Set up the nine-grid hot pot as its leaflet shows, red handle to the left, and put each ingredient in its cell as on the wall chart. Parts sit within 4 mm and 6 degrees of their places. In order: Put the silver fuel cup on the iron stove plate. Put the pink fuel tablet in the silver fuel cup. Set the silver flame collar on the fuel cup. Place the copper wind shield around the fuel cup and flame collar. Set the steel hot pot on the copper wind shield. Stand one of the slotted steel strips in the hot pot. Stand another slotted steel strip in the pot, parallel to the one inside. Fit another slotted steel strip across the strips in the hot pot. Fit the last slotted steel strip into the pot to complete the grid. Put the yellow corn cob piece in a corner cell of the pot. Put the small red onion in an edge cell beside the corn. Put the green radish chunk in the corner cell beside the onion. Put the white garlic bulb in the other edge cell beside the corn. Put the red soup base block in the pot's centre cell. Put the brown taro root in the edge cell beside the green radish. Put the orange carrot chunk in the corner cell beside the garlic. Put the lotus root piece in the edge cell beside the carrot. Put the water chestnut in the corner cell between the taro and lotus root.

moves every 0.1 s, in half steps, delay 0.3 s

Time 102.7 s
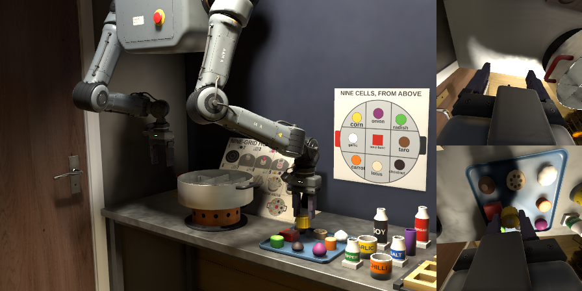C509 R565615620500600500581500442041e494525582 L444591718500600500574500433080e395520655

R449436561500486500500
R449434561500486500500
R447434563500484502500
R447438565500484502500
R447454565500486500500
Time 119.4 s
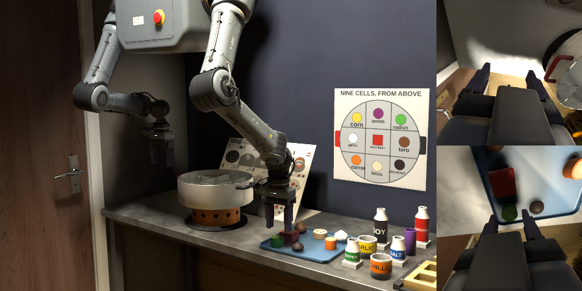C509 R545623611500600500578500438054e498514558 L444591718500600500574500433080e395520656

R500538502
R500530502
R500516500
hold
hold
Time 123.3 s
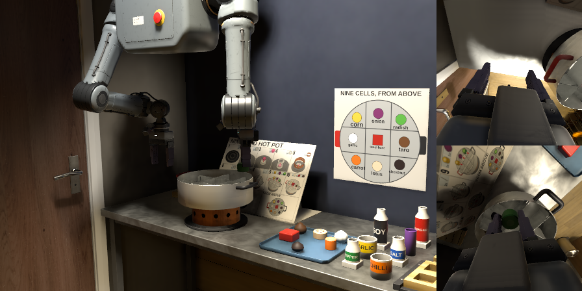C509 R524586677500600500506500400038e515529586 L444591718500600500574500433080e395520656

R498550500
R500560500
R500552500
R500536500
R500520500
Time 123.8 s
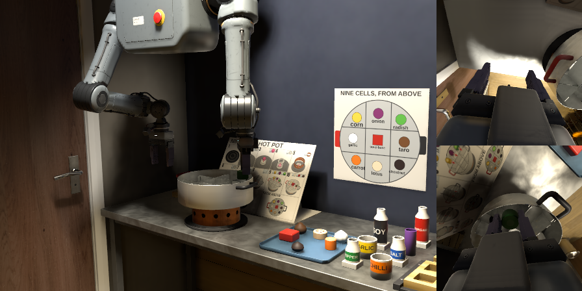C509 R524594676500600500506500400038e515529587 L444591718500600500574500433080e395520656

R500506500
hold
hold
hold
R500504500
R500510500
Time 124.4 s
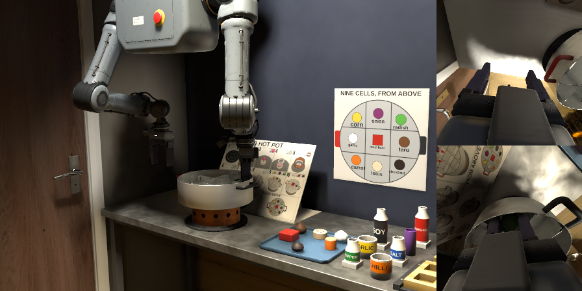C509 R524601676500600500506500400038e514529588 L444591718500600500574500433080e395520656

R502510500
R502510500
R502512500
R500512500
R500510500
R500510500
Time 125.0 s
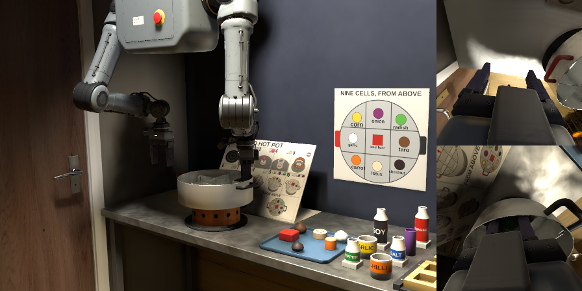C509 R524603676500600500506500400038e514530588 L444591718500600500574500433080e395520656

R500510500
R500510500
R500512500
R500512500
R500510500
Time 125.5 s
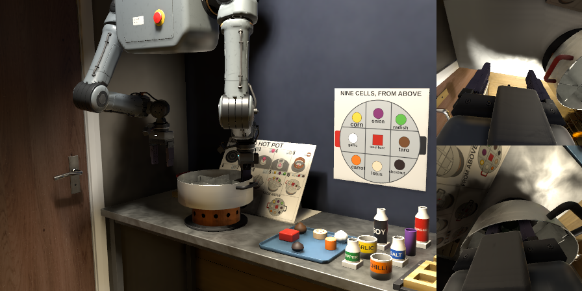C509 R524606676500600500506500400038e514530589 L444591718500600500574500433080e395520656

R500508502
R500506502
hold
hold
hold
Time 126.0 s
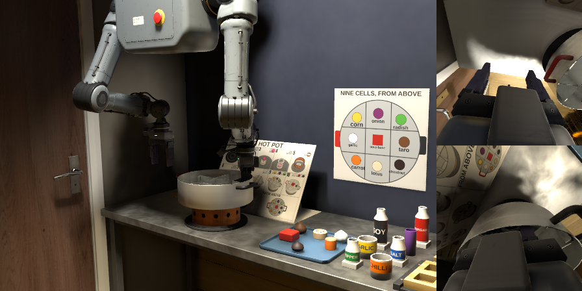C509 R524609676500600500506500400038e513530590 L444591718500600500574500433080e395520656

R500500498500500500510
R500500498500500500505
R500500500
hold
hold
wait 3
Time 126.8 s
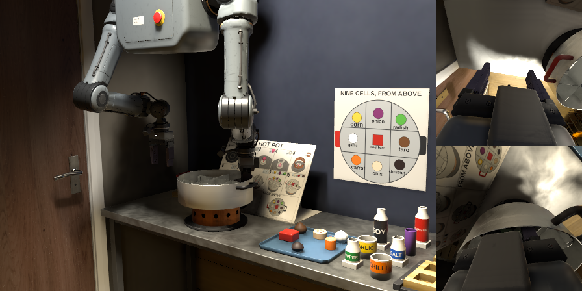C509 R524610676500600500506500400043e513530590 L444591718500600500574500433080e395520656

R500476500
R500448500
R500424500
R502410498
R513416487498496500500
R527436475498490500513
R545470461500484500500
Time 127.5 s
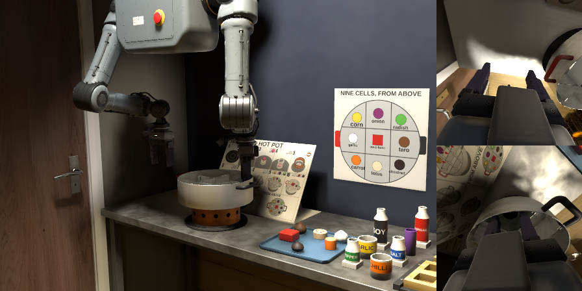C509 R524597677500600501506501400043e514529588 L444591718500600500574500433080e395520656

R558502448500480500500
R565526441498478500500
R569540439498476500500
R573544438500474500500
R573544436500474500500
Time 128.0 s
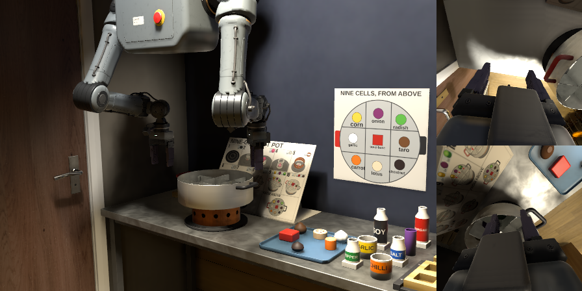C509 R533586668500600501517501401047e510527581 L444591718500600500574500433080e395520656

R571544435500476498500
R571544435500476498500
R571544435500476500500e504508523
R573542438500476500500e520510520
R575542438500476498500e529510515
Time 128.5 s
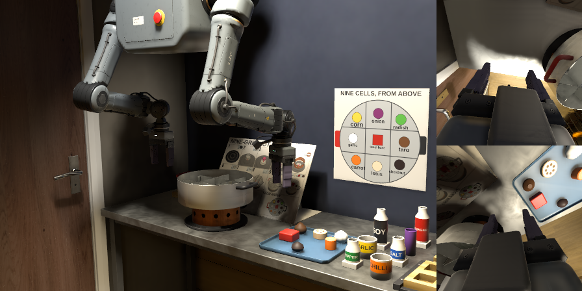C509 R555599649500600500542500409056e496526583 L444591718500600500574500433080e395520656

R571544439500476498500
R571542437498474500500
R573542436498474500500
R573542438500476500500
R569540439500478500500
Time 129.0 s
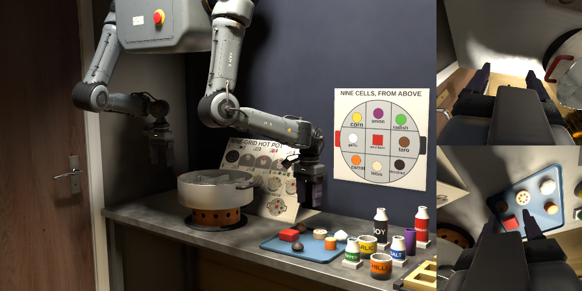C509 R575612632500600500562500422056e501528589 L444591718500600500574500433080e395520656

R556532450500482498500
R540524462500486498500
R520514480500492500500
hold
R500500500
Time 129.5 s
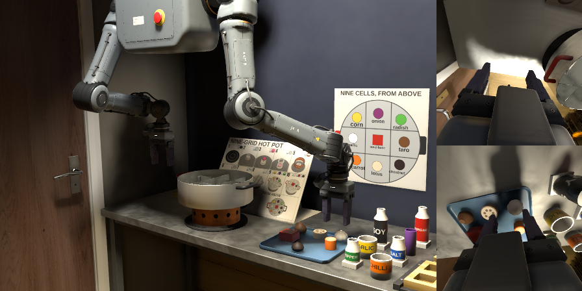C509 R592622616500600500577500436056e519529586 L444591718500600500574500433080e395520656

hold
R500502500
R500512498
R502524498
R502532500
R500536500
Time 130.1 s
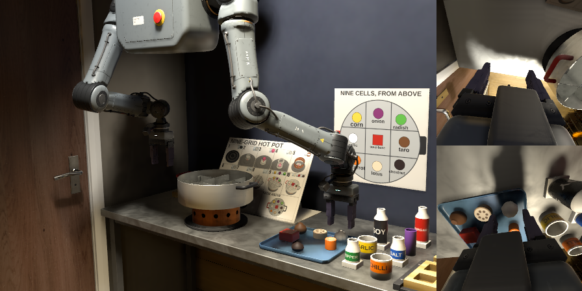C509 R594623615500600500578500438056e522529585 L444591718500600500574500433080e395520656

R500532500
R500522500
R500510500
hold
R500500500
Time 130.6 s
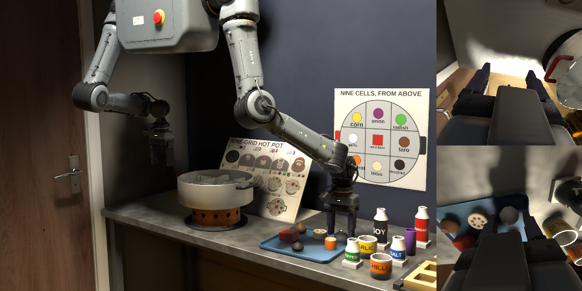C509 R594632614500600500578500438056e527528585 L444591718500600500574500433080e395520656

R500500500500500500482
hold
hold
hold
hold
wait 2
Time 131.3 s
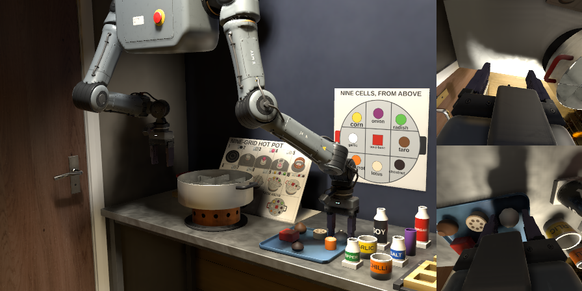C509 R594633614500600500578500438054e527528586 L444591718500600500574500433080e395520656

R500500500500500500495
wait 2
R498476502
R493452505
R472444517
R450444531
R431446543
R424446548500502500500
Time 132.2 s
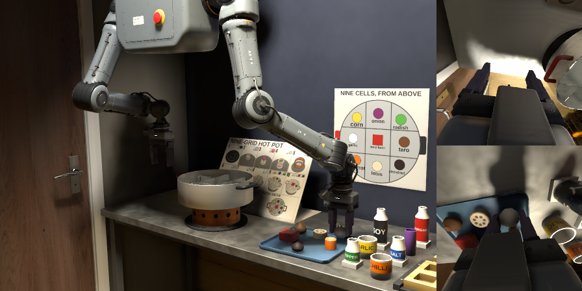C509 R594628615500600500578500438043e524528585 L444591718500600500574500433080e395520656

R420448552
R420448554
R420448552
R420448552500502502500
R420450552
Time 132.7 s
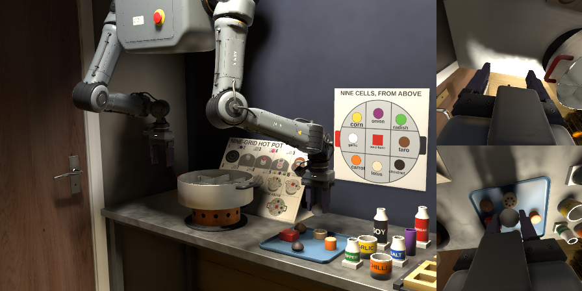C509 R576613626501600500578500437043e505528584 L444591718500600500574500433080e395520656

R422450552
R422448552
R422450552500502500500
R420458554
R418468553
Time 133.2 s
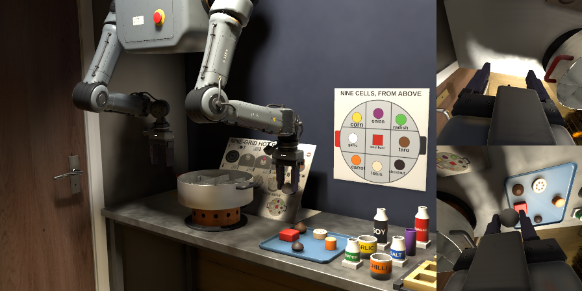C509 R554598640500600500577500437043e493524580 L444591718500600500574500433080e395520656

R415480557
R411492561502502502500
R411496561
R411496559
R411496559500500500500
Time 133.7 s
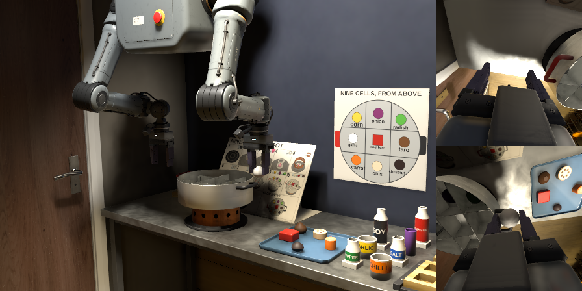C509 R534588654501600499577499436043e502522571 L444591718500600500574500433080e395520656

R411496561500502500500
R411496561
R409494560
R411494561
R415498559
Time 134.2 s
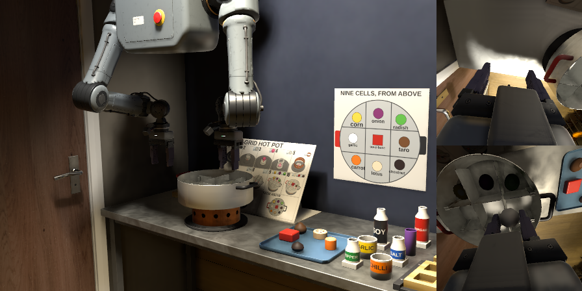C509 R507587671501600500576499435043e518528582 L444591718500600500574500433080e395520656

R430504549500502500500
R448510535
R474510515
R491504505
R500500500
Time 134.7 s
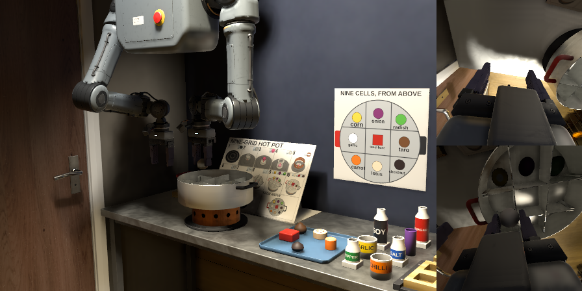C509 R484586687501600499575499434043e517532603 L444591719500600500574500433080e395520656

hold
hold
hold
R502500498
hold
hold
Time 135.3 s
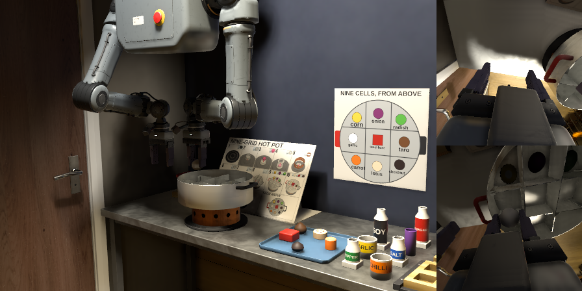C509 R480587689500600500575499434043e516532606 L444591718500600500574500433080e395520656

hold
R500520500
R500542500
R500560502
R500572502502500502500
R500572500
